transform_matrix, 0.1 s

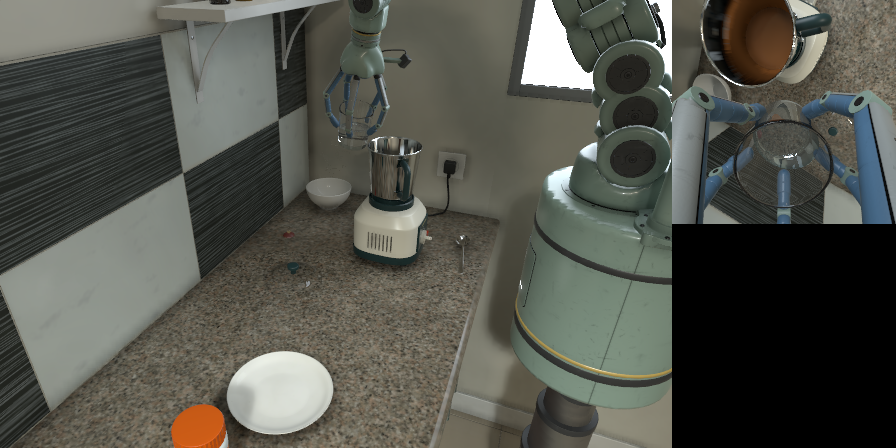R 566 -173 394, 18 -22 -96, 49 86 -10, 68, tips 0 -41 191, 38 -12 192, 23 32 191, -24 33 191, -38 -12 191. Camera 171 865 738, 34 -81 -48, -92 -39 0
matrix: -0.850 0.494 0.182 0.566 0.456 0.864 -0.215 -0.173 -0.264 -0.100 -0.959 0.394; gripper: 0.068; thumb: 0.000 -0.041 0.191; index: 0.038 -0.012 0.192; middle: 0.023 0.032 0.191; ring: -0.024 0.033 0.191; little: -0.038 -0.012 0.191

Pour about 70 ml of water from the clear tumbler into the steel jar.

matrix: -0.793 0.549 0.265 0.561 0.460 0.824 -0.331 -0.217 -0.400 -0.141 -0.906 0.403; gripper: 0.053; thumb: 0.000 -0.017 0.185; index: 0.007 -0.004 0.183; middle: 0.006 0.007 0.182; ring: -0.007 0.007 0.182; little: -0.007 -0.004 0.182
